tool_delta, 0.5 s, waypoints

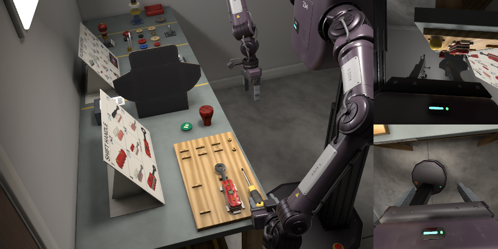R 193 917 1352, 2 98 -17, -25 17 95, 110. L 141 912 746, -13 36 92, -99 -1 -14, 56. Base. Camera 1851, -6 62 78, 99 10 0

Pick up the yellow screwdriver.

R500500500 L520496504493481498500 B500500500
